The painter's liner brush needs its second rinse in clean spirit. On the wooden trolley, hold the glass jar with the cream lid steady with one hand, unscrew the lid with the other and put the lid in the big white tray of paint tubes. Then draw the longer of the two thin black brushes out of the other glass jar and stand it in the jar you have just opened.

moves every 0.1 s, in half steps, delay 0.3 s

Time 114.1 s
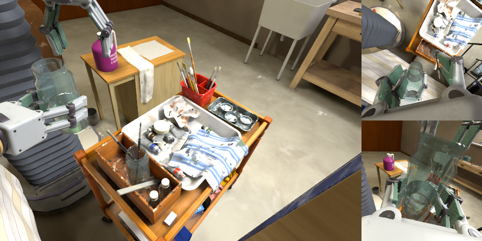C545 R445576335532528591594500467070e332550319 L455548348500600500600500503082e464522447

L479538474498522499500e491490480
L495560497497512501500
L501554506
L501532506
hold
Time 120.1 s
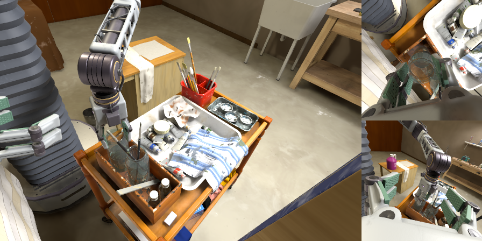C545 R439570317532528590594500467104e333542316 L463620349500600500588500547062e459541448

hold
L499490502
L500478500
L499454497496500495500
L501426491493502486500
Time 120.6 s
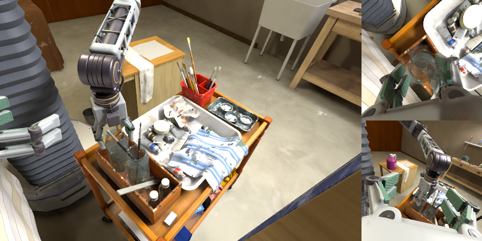C545 R439570317532528590594500467104e333542316 L463620349500600500588500547072e459541448

L507406478482506472500
L516398460472510455500e515460510
L517408444466512449500
L517422433467512452500
L512448437475510465500
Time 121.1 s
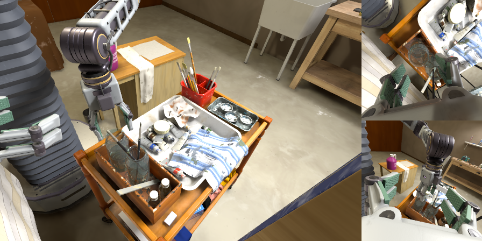C545 R439570317532528590594500467104e333542316 L465604345515598490589491545072e461537451

L508472451488504482500
L504490472496500495500
L500494488498500499500
hold
hold
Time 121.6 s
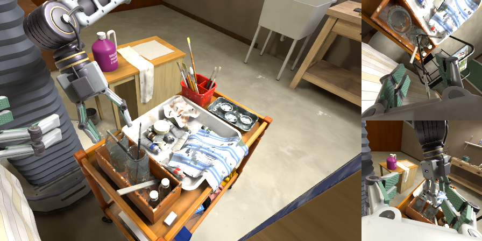C545 R439570317532528590594500467104e333542316 L469590331542585469586473543072e462532448

L498498503
hold
hold
hold
L504510493500500500468
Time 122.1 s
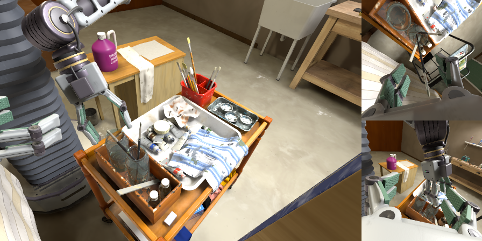C545 R439570317532528590594500467104e332542316 L469589330542585469586473543072e462532447

L513524484498500499500
L520540477
L524548475e486516470
L523544479e489510474
L517532485497502501500e490512479
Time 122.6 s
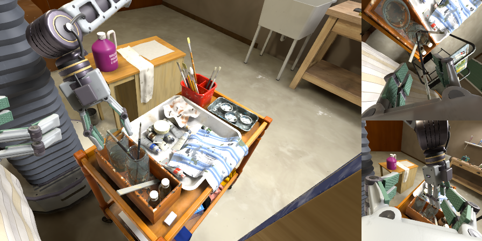C545 R439570317532528590594500467104e333542316 L471593328543585468586473543052e461533446

L509514494
L500502500
hold
hold
L499498502501500498460
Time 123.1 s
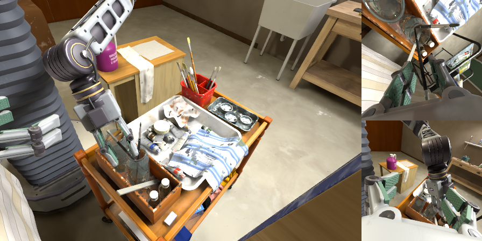C545 R439570317532528590594500467104e332542316 L476603323542585467587473542040e459536442

hold
L497496501500500500500
hold
hold
hold
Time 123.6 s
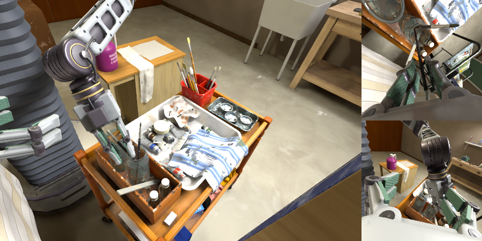C545 R439570317532528590594500467104e333542316 L476603323543585468586473542015e459536442

hold
hold
L497482501
L495464497
L494440494
